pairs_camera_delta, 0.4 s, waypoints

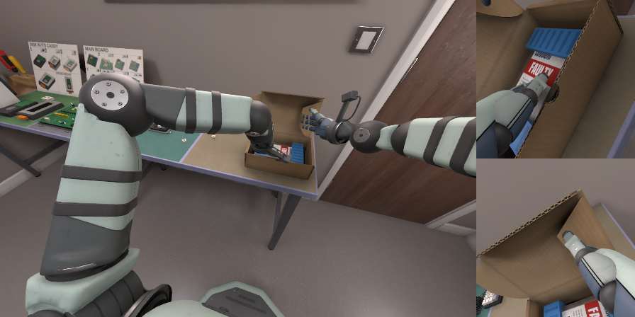R 178 -117 497, -87 -18 46, 49 -29 82, 22, tips 47 87 63, 22 118 84, 4 126 89, -14 122 82. L 96 29 557, -10 80 59, -51 47 -72, 26, tips 46 -87 63, 22 -120 81, 4 -130 84, -15 -122 81. Base. Head 16 45. Camera 1259, 0 -70 -71

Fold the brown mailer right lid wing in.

R: position x=+14 y=+19 z=-33 rotation rx=+0.0 ry=-0.2 rz=-0.1 grip=+1 thumb thumb_x=+1 thumb_y=+0 thumb_z=+0 index index_x=+1 index_y=+2 index_z=-3 middle middle_x=+0 middle_y=+3 middle_z=-3 ring ring_x=+0 ring_y=+0 ring_z=+0 | L: position x=-2 y=+5 z=+2 rotation rx=-1.5 ry=-0.8 rz=+0.7 grip=-15 thumb thumb_x=+1 thumb_y=+1 thumb_z=+0 index index_x=+0 index_y=+1 index_z=+1 middle middle_x=-1 middle_y=+11 middle_z=+10 ring ring_x=+0 ring_y=+1 ring_z=+1 | base forward=+0 left=+0 turn_left=+0.0
